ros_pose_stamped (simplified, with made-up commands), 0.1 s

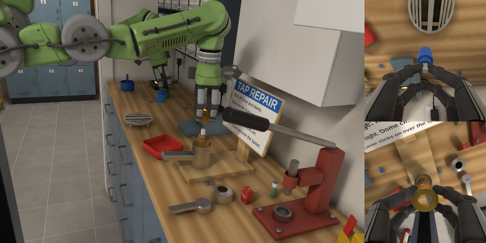R 578 -103 190, 1 0 -100, -11 -99 0, 25, tips 20 -20 145, 18 21 145, -18 22 146, -18 -22 146. L 509 277 166, 29 2 -96, -6 100 0, 4, tips 18 9 146, 18 -10 147, -18 -5 145, -18 5 145. Base. Camera 379 -820 477, 17 90 -39, 98 -16 6
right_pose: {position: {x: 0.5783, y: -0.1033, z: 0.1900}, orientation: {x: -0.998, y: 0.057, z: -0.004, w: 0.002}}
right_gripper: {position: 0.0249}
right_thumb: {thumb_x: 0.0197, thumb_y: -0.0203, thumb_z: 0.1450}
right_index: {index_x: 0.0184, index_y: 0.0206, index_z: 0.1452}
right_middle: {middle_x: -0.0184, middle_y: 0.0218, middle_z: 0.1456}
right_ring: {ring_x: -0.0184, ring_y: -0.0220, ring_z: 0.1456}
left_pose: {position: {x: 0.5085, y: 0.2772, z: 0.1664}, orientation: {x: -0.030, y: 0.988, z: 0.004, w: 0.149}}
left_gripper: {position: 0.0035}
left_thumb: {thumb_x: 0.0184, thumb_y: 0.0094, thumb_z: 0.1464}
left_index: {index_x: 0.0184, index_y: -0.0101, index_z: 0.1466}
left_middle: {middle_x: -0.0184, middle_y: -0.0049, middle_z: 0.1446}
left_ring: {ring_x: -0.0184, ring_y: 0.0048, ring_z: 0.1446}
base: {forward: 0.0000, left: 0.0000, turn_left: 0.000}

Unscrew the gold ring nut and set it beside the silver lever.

right_pose: {position: {x: 0.5567, y: -0.1287, z: 0.1912}, orientation: {x: -0.990, y: 0.139, z: -0.001, w: 0.001}}
right_gripper: {position: 0.0095}
right_thumb: {thumb_x: 0.0172, thumb_y: 0.0049, thumb_z: 0.1330}
right_index: {index_x: 0.0214, index_y: -0.0184, index_z: 0.1233}
right_middle: {middle_x: -0.0164, middle_y: -0.0183, middle_z: 0.1226}
right_ring: {ring_x: -0.0164, ring_y: 0.0189, ring_z: 0.1231}
left_pose: {position: {x: 0.5085, y: 0.2771, z: 0.1667}, orientation: {x: -0.030, y: 0.988, z: 0.005, w: 0.149}}
left_gripper: {position: 0.0000}
left_thumb: {thumb_x: 0.0184, thumb_y: -0.0132, thumb_z: 0.1345}
left_index: {index_x: 0.0184, index_y: 0.0213, index_z: 0.1284}
left_middle: {middle_x: -0.0184, middle_y: 0.0206, middle_z: 0.1280}
left_ring: {ring_x: -0.0184, ring_y: -0.0207, ring_z: 0.1280}
base: {forward: -0.0001, left: 0.0001, turn_left: 0.000}
